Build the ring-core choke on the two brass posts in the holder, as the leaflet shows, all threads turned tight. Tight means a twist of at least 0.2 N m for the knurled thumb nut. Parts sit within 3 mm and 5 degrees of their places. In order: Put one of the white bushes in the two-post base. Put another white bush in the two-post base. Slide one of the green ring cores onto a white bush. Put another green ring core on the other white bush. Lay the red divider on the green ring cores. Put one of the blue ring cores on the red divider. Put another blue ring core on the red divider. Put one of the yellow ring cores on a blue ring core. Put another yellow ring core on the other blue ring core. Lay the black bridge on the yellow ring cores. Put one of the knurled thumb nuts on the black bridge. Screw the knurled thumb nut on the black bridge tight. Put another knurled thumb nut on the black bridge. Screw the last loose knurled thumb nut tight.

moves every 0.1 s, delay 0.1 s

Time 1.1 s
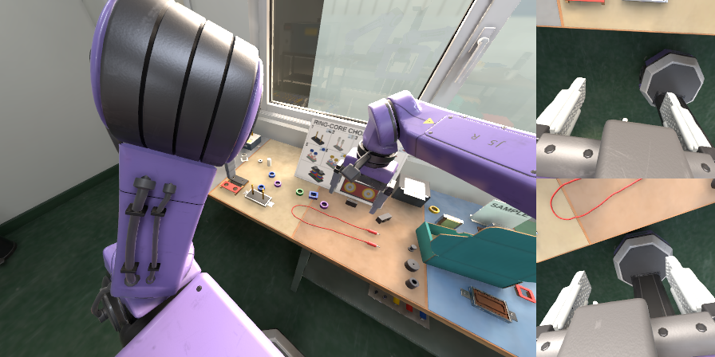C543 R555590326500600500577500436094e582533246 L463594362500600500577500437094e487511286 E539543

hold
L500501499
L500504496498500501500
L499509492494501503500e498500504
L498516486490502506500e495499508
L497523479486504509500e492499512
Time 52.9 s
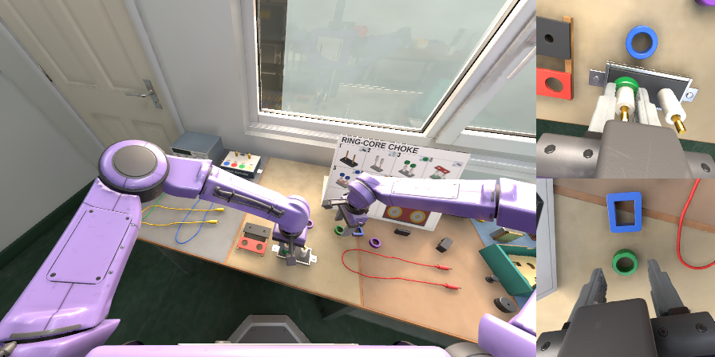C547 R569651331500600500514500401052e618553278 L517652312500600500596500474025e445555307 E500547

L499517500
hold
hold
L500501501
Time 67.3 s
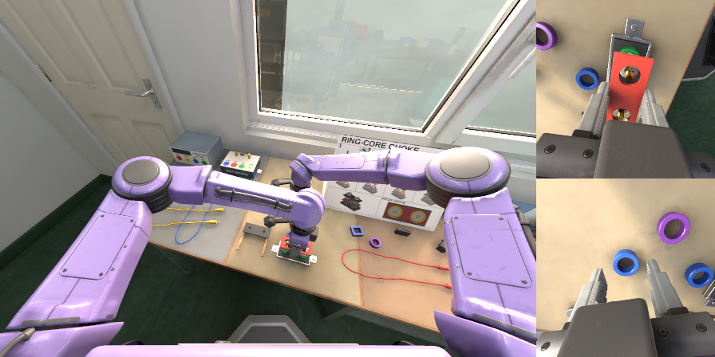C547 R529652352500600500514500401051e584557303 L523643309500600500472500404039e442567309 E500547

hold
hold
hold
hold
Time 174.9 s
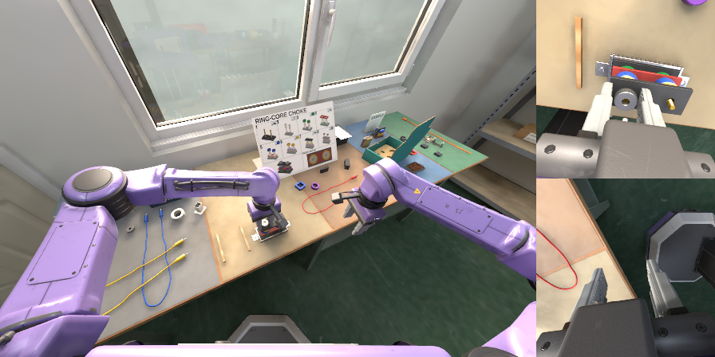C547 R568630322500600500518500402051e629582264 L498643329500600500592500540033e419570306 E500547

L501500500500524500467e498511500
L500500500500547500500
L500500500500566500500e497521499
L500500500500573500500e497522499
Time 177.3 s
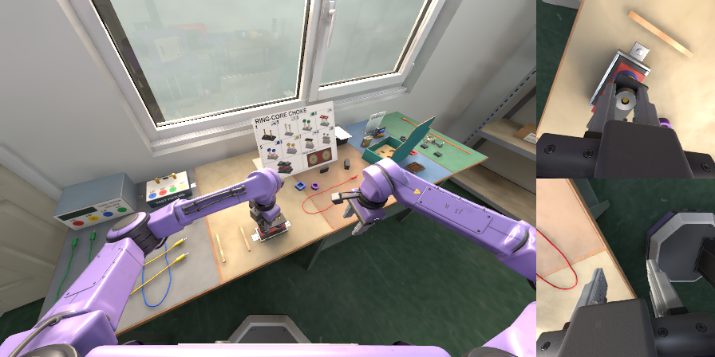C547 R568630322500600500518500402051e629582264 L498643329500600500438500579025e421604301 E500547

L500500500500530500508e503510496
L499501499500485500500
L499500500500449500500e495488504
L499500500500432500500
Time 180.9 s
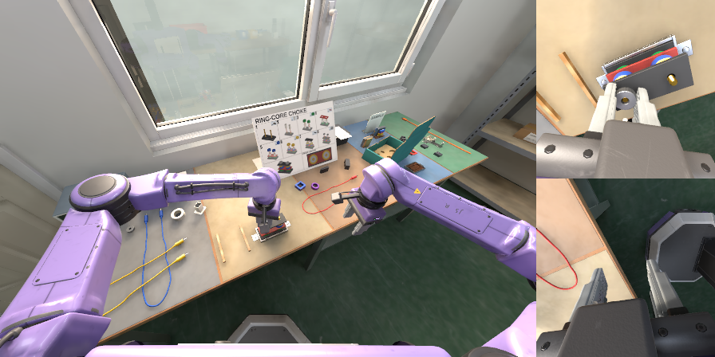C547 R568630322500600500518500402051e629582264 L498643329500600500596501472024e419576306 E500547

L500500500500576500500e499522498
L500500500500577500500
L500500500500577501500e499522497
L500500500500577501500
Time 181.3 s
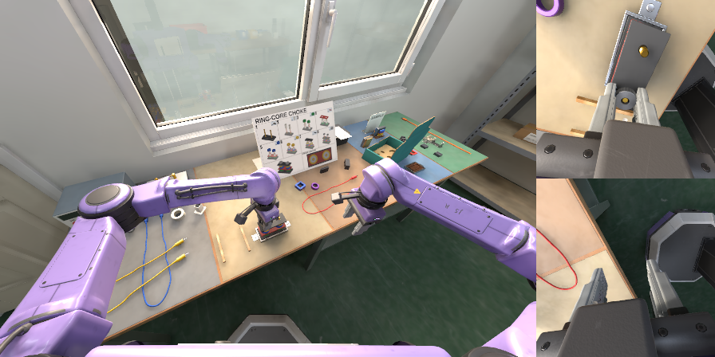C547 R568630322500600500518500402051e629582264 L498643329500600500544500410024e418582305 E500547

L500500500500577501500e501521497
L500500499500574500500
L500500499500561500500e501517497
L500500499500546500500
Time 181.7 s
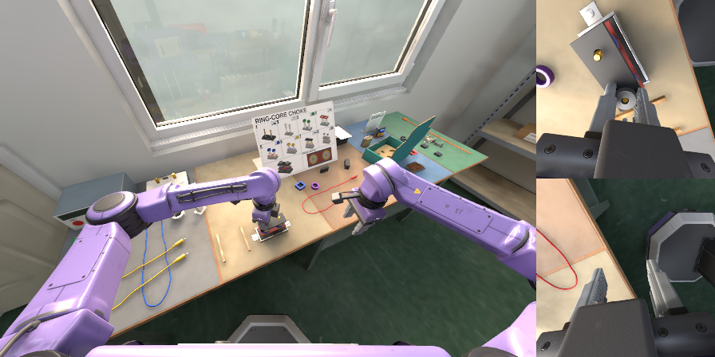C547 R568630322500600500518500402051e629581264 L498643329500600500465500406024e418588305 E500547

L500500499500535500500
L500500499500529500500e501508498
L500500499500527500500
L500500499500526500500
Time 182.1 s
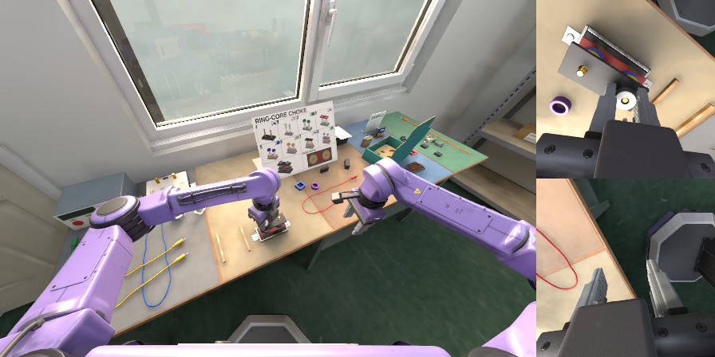C547 R568630322500600500518500402051e629582264 L498643329500600501431500428024e418592304 E500547

L500500499500526500500e503507499
L500500499500526500500
L500500499500526500500
L500500499499526500500e502509498
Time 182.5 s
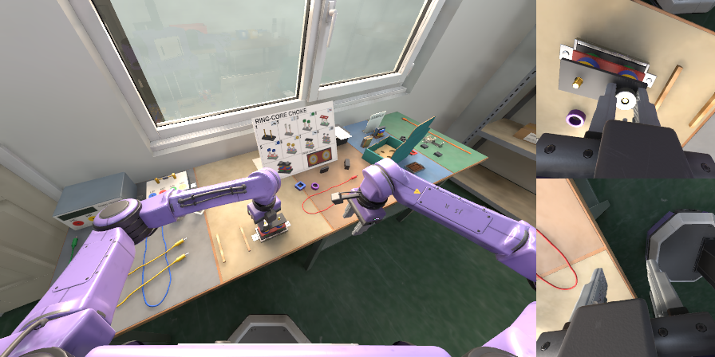C547 R568630321500600500518500402051e629582264 L498643329500600501414500449024e418594303 E500547

L499500499500526500500
L499500500500526500500
L500500500500496500500
hold
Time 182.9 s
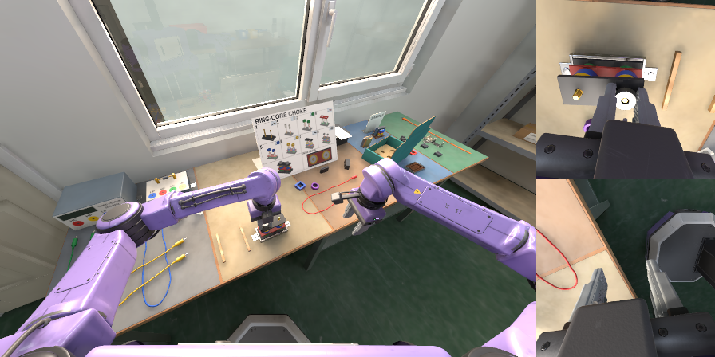C547 R568630321500600500518500402051e629582264 L498643329500600500403500474024e418596303 E500547

hold
hold
hold
L500500500500508500500e501505499
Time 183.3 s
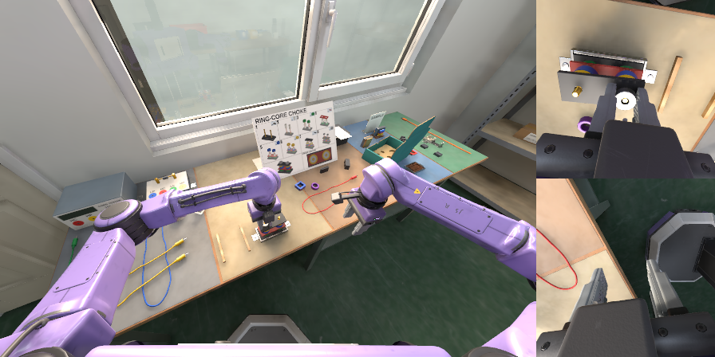C547 R568630322500600500518500402051e629582264 L498643329500600500407500463024e418594303 E500547

L500500500500517500500
L500500500500525500500
L500500500500529500500e502508498
L500500500500530500500
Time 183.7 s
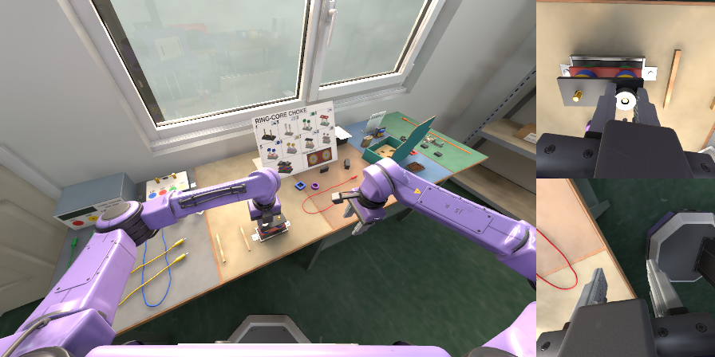C547 R568630322500600500518500402051e629582264 L498643329500600500402500479024e418596303 E500547

L500500500500529500500
L500500500500522500500e501507498
hold
hold
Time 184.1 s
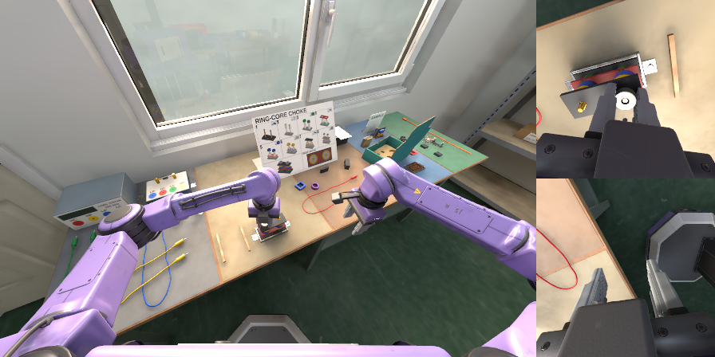C547 R568630322500600500518500402051e629582264 L498643329500600500400500506024e419598303 E500547

hold
hold
hold
L500500499500512500500
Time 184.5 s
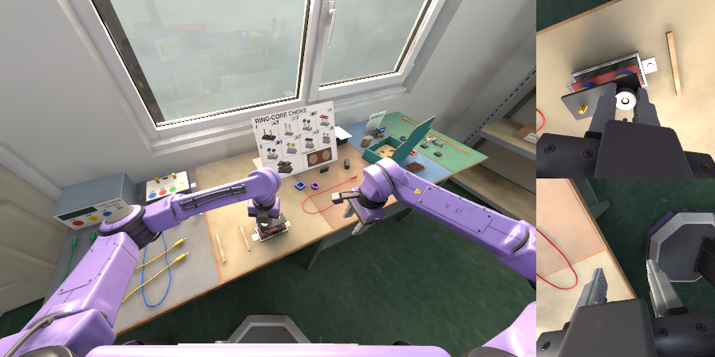C547 R568630322500600500518500402051e629582264 L498643329500600500400500509024e419598302 E500547

L500500499500524500500e502506498
L500500499500534500500
L500500499500536500500e503510497
L500499500500527500500
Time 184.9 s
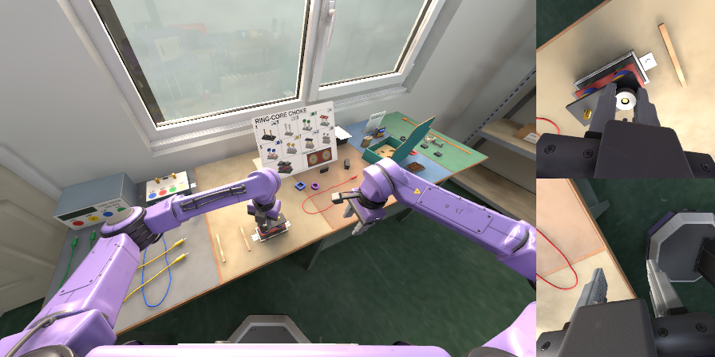C547 R568630322500600500518500402051e629582264 L498643329500600500405500532024e419600302 E500547

L500499500500516500500
hold
hold
hold
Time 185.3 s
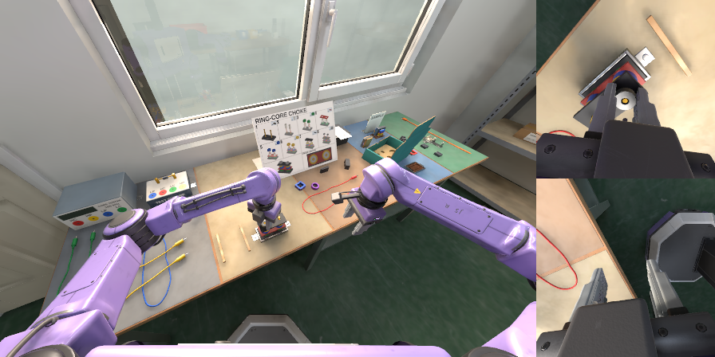C547 R568630322500600500518500402051e629582264 L498643329500600500412500548024e420601301 E500547

hold
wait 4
L500499500501508500500
L500499500501514500500
L500499500500520500500e502505498
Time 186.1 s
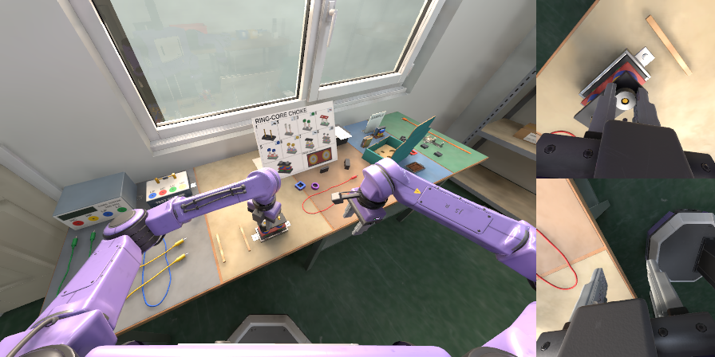C547 R568630322500600500518500402051e629582264 L498643329500600500413500550024e420601301 E500547

L500499499500522500500
L500499499500517500500
hold
hold
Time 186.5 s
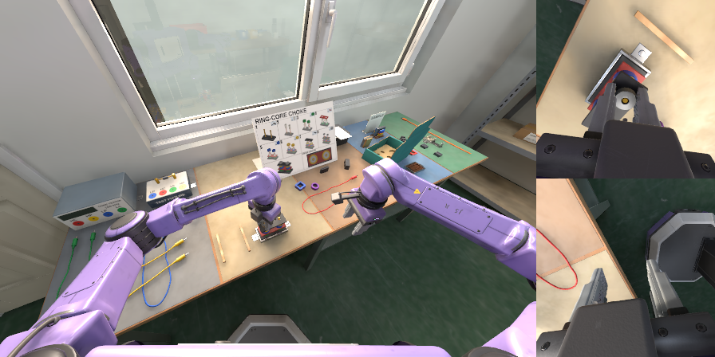C547 R568630321500600500518500402051e629582264 L498643329500600500425500566025e420603301 E500547

hold
hold
L501499500500507500500
L501499500500514500500
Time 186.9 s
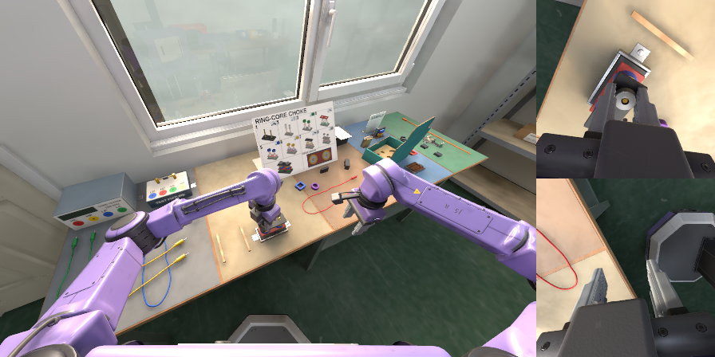C547 R568631321500600500518500402051e629582264 L498643329500600500427500568025e420603301 E500547

L500499500500520500500e503507498
L500499499500521500500
L500499499500516500500
hold
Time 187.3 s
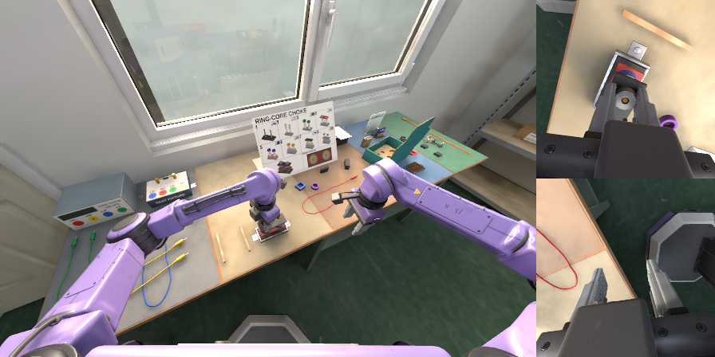C547 R568630321500600500518500402051e629582264 L498643329500600500440500580025e421605300 E500547

hold
hold
hold
L500499500500507500500
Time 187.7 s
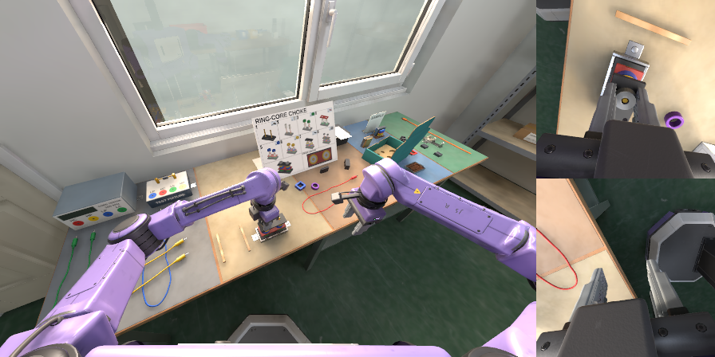C547 R568630322500600500518500402051e629582264 L498643329500600500446500584024e421605300 E500547

L500499500500514500500
L500499500500520500500
L500499500500521500500e503506498
L500499500500517500500
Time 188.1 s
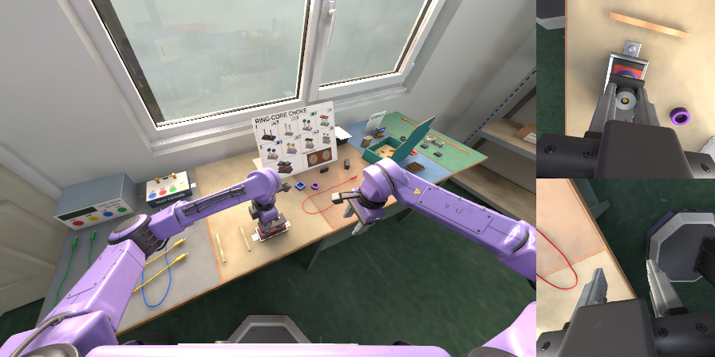C547 R568630322500600500518500402051e629582264 L498643329500600500457500590024e421605300 E500547

hold
hold
hold
hold
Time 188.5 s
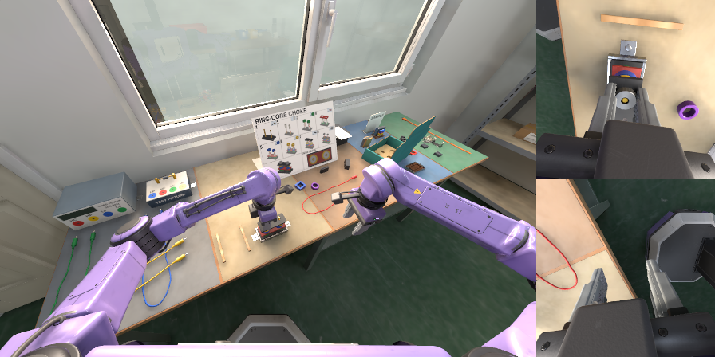C547 R568630322500600500518500402051e629582264 L498643329500600500467500594025e422607299 E500547

hold
L500499499500501500511
hold
hold
L500500500
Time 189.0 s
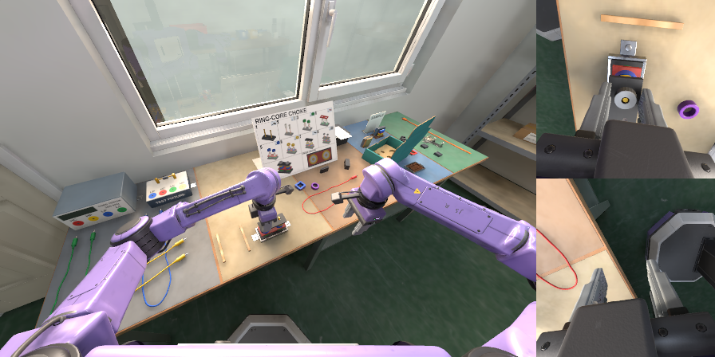C547 R568630322500600500518500402051e629582264 L498643329500600500468500595036e422607299 E500547

L499495500
L498485500
L490479500500492500500
L476479500500479500500e477480501
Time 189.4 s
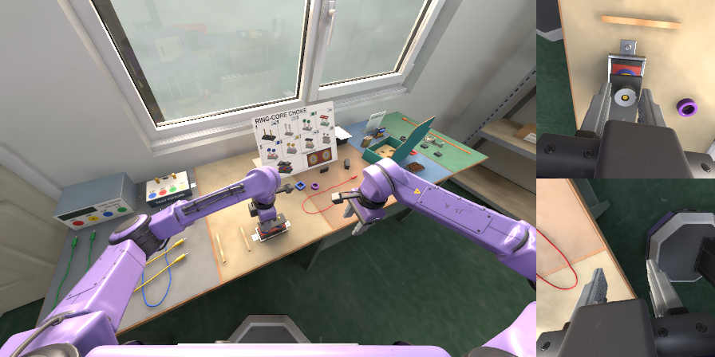C547 R568630322500600500518500402051e629582264 L498640329500600500468500595036e421606300 E500547

L459485500500467500500e462482493
L444491501500462500500e449485484
L434497501500459500503e444486477
L429500501500456500500e442487470
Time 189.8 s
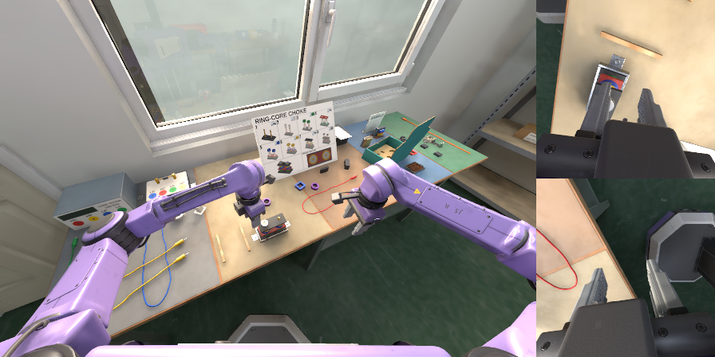C547 R568630322500600500518500402051e629582264 L485636329500600501439500579036e411600299 E500547

L427502500499453500500e443486465
L427503500499452500500e447487461
L427503500499451500500e451485459
L427503500500451500500e456483457
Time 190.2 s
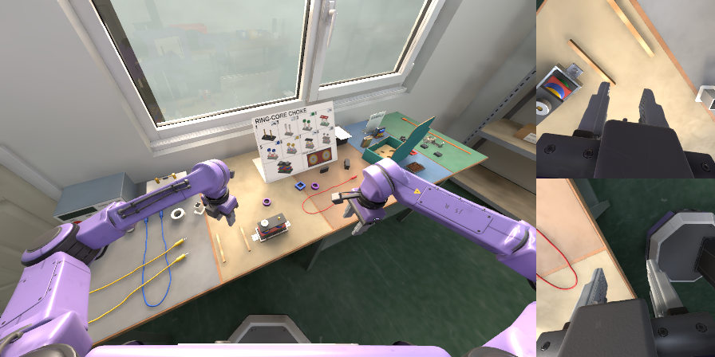C547 R568630322500600500518500402051e629582264 L463636329501600501408500539039e393596289 E500547

L427502501500451501500e460482456
L428502501500451501500e465481456
L428502500499451500500e469481455
L427503500499451500500e473480456
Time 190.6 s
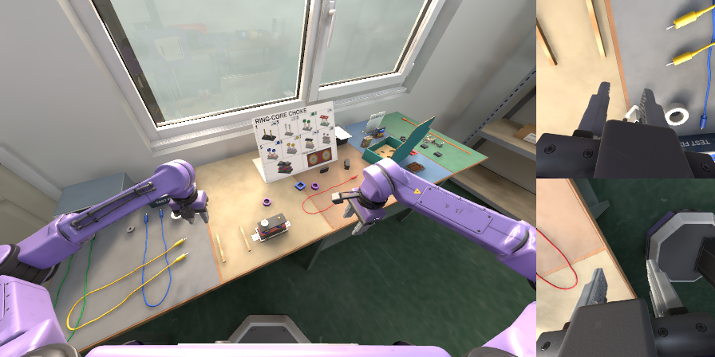C547 R568630322500600500518500402051e629582264 L440637330500600501401500486039e379591275 E500547

L427503500500451500500e478481458
L427503501500451500500
L428502501500451500503
L427502501500451500500
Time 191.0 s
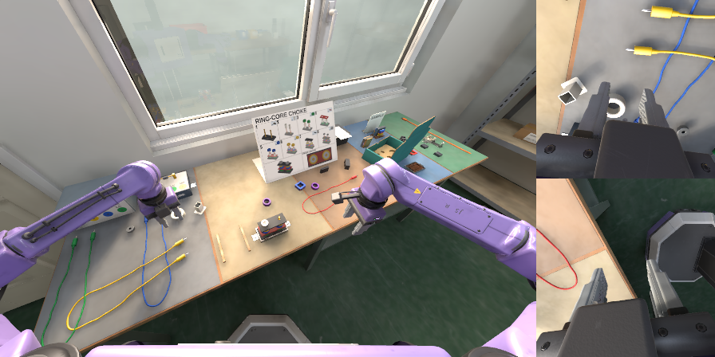C547 R568630322500600500518500402051e629582264 L417638330500600500422501437039e371584261 E500547

L427502500500451500500
L427502500500451501500
L428503500500453501500
L428505501500455501500
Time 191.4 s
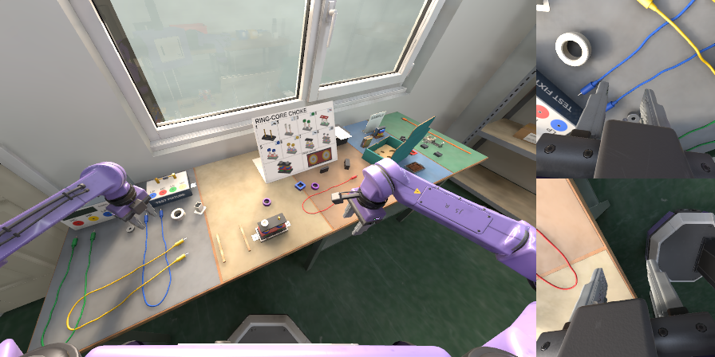C547 R568630322500600500518500402051e629582264 L394639331500600500466500406042e368579251 E500547

L433509501500458500500
L441515500500460500500
L457521500500468500500
L474524500500480501500
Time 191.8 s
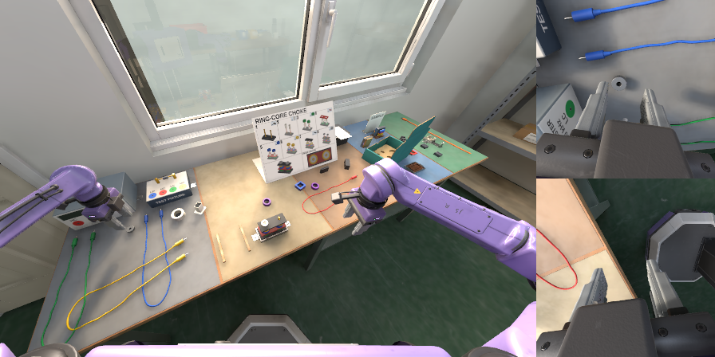C547 R568630322500600500518500402051e629582264 L373642331501600500512500401042e367577248 E500547

L488521500
L496514500
hold
hold
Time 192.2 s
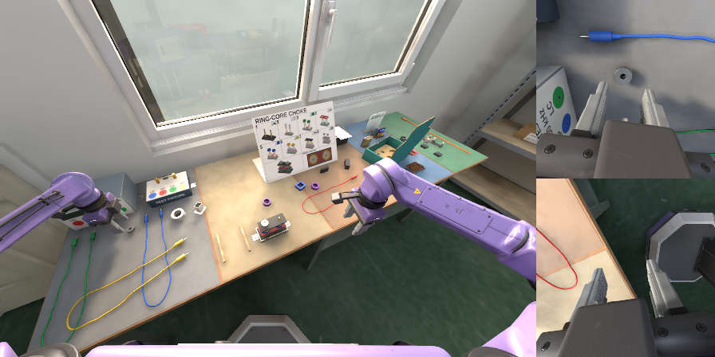C547 R568630322500600500518500402051e629582264 L368648331500600500524500403042e367578248 E500547

hold
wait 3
L502505503
L504512506
L504519506500500499500
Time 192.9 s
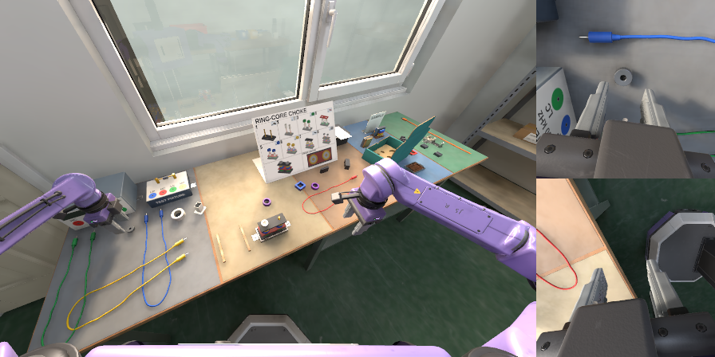C547 R568630322500600500518500402051e629582264 L369649331500600500524500403042e367579249 E500547

L502523504
L501524501
L501522500
L500515500
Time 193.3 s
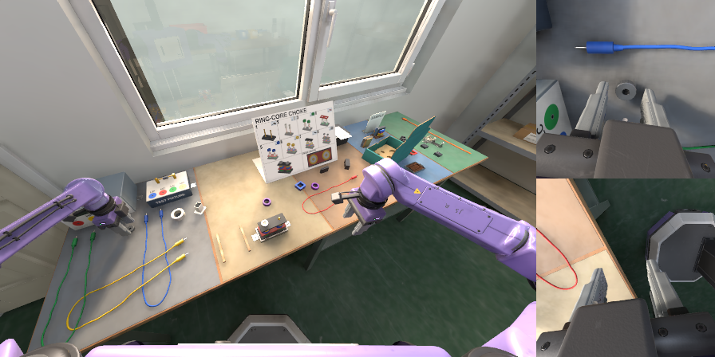C547 R568630322500600500518500402051e629582264 L369657332501600500524500403042e368581251 E500547

hold
hold
L500501500500500500460
L500500500500500500460
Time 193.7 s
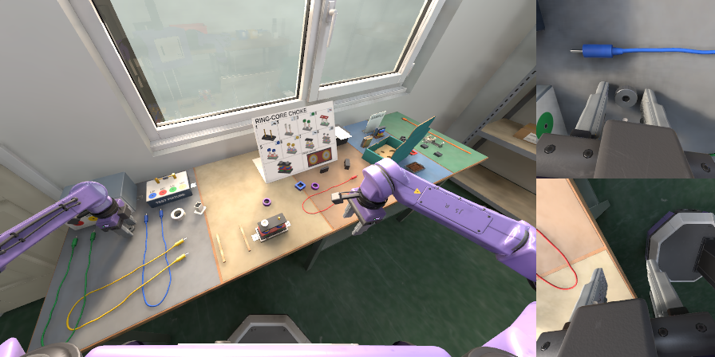C547 R568630322500600500518500402051e629582264 L369659333501600500524500403042e368581252 E500547

L500500500500500500467
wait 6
L500501500
hold
hold
L500490500
L501478500
L505460500
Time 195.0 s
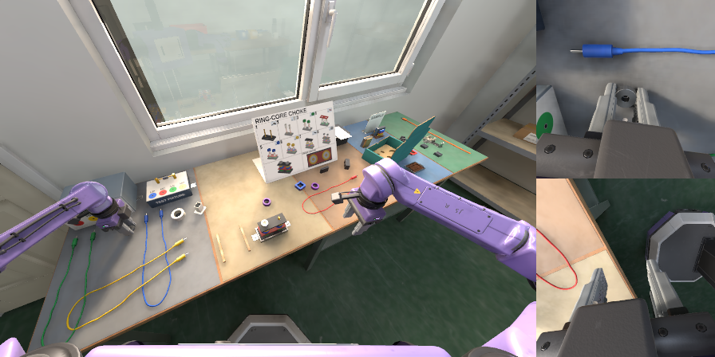C547 R568630322500600500518500402051e629582264 L369659333501600500524500403024e368581252 E500547

L512448500500498500500
L528449501500490500500
L545458502500482500500
Re499500500 L560471503500476500500e502504509
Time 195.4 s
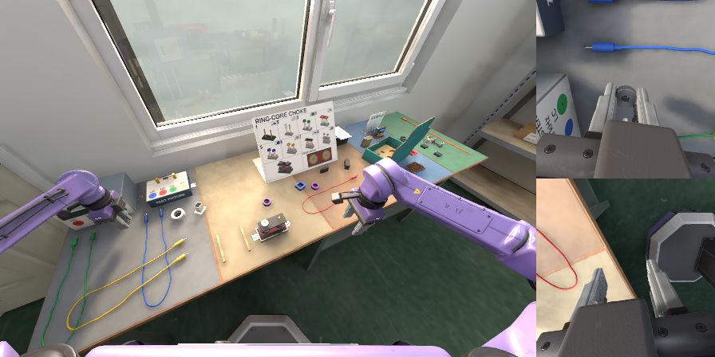C547 R568630322500600500518500402051e629582264 L373645333500600501527500404024e368578250 E500547

L568482503499475500500
L572489503499474500500
L572492503500474500500
L573494504500474499500
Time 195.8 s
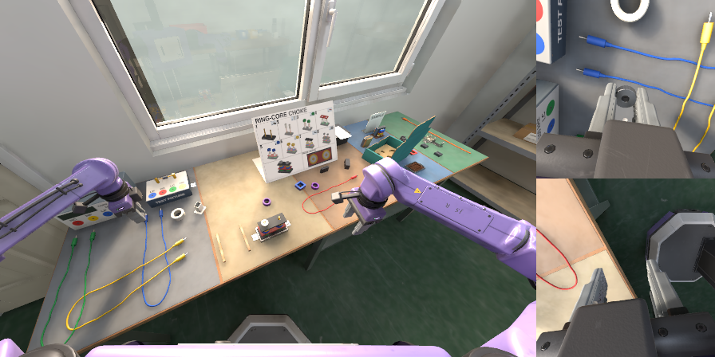C547 R568630322500600500518500402051e629581264 L393637334500600500551500414024e369579253 E500547

L573494504500473499500e512513532
L574494504500473499500
L574494503500473499500
L574494503500473500500
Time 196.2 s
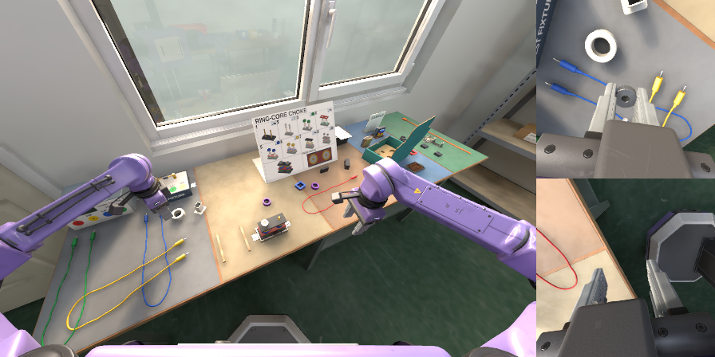C547 R568630322500600500518500402051e629581264 L416636335500600500573500432024e372583263 E500547

L573494503500473500500e525505544
L573494503500474500500e529504545
L573494504500474499500e533503545
L573493504500473499500e538501545
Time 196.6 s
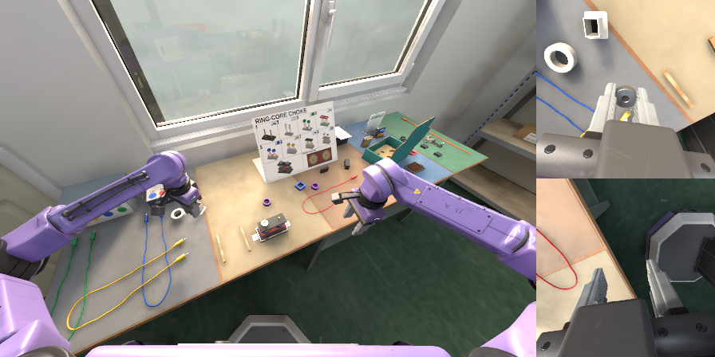C547 R568630322501600500518500402051e629581264 L439634336500600500590500456024e380585277 E500547

L573493503500473499500
L573493503501473500500
L573494503501474500500e549492540
L573494503501473500500e552491537
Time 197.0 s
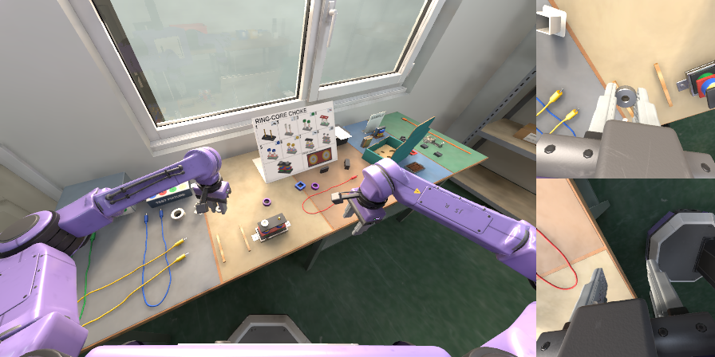C547 R568630322501600500518500402051e629581264 L462632337500600500599500484024e392584291 E500547

L574494503500474499500e556489534
L574494504500475499500e559489530
L573495504500476499500e560490525
L570499504501475499500e560492520
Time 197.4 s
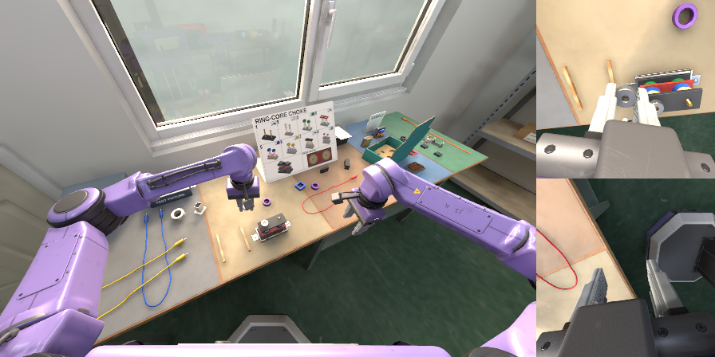C547 R568630322501600500518500402051e629581264 L485630338500600500599500512024e410581303 E500547

L564504503501475499500e557492515
L546512502501481499500e540501508
L527517501
L511515501
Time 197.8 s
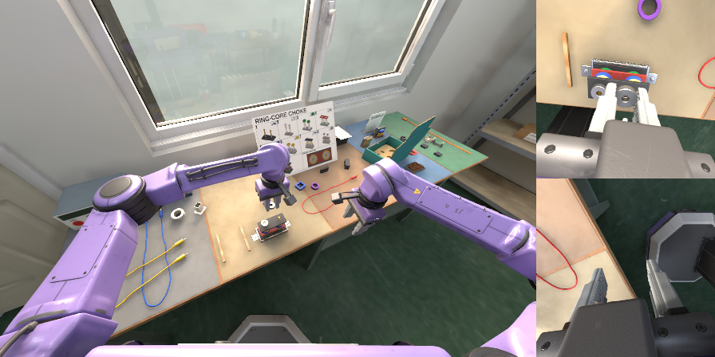C547 R568630322500600500518500402051e629581264 L506631339499600500593501537024e428578308 E500547

L503509501500498499500
hold
L500501500
hold
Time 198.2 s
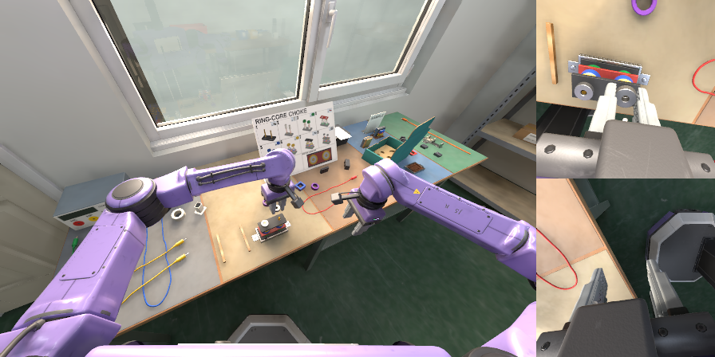C547 R568631322500600500518500402051e629581264 L509635339500600500591500541024e431581308 E500547

hold
L502503494
L505505489
L506508486
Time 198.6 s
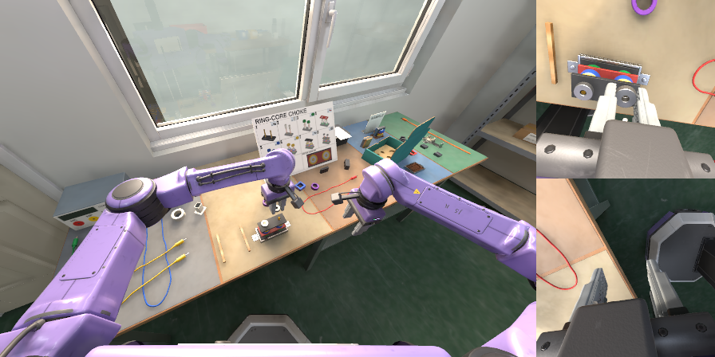C547 R568631322500600500518500402051e629581264 L509636339500600500591500541024e430581308 E500547

L506508487
L504507491
hold
hold
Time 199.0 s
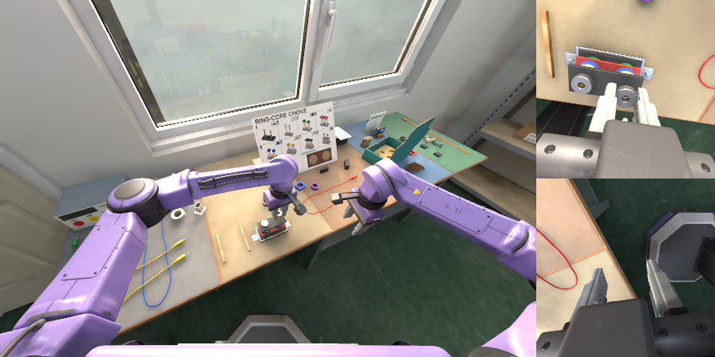C547 R568631322500600500518500402051e629581264 L511638335500600500591500541024e431582308 E500547

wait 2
L500500499
L500501499
L500503499
L500504500
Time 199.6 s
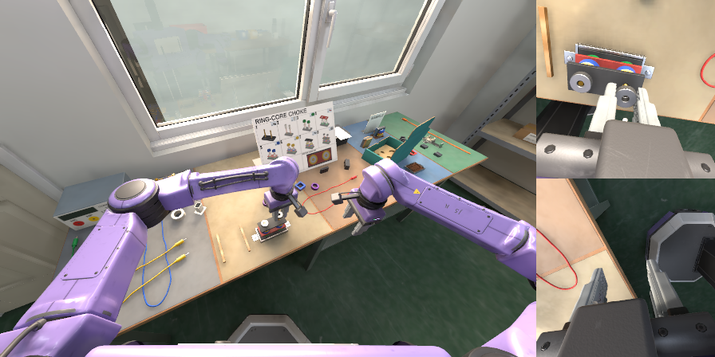C547 R568631322500600500518500402051e629581264 L511639334500600500591500541024e431582308 E500547

L500505500
L500506500e502507500
L500506500
L500506500
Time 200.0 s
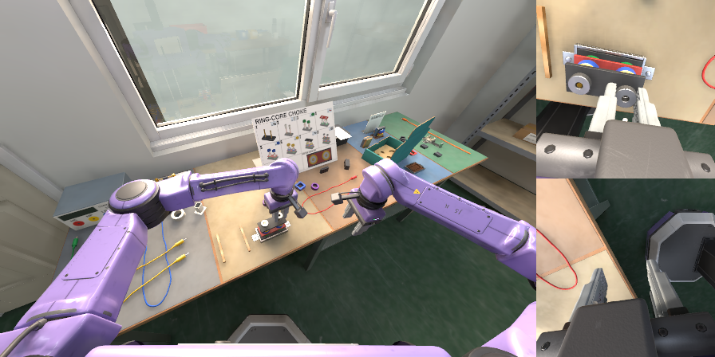C547 R568631322500600500518500402051e629581264 L511640334500600500591500541024e431583308 E500547

L500505500
hold
hold
hold
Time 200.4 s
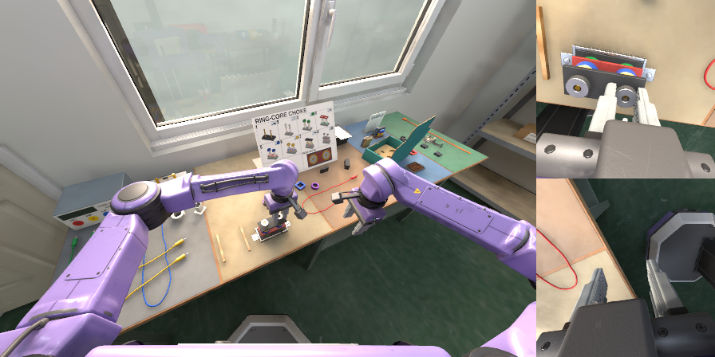C547 R568630322500600500518500402051e629581264 L511641334500600500591500541024e431584308 E500547

L500501500500522500500e500507499
L500502500500544500500
L500502500500561500500e500518497
L500502500500568500500
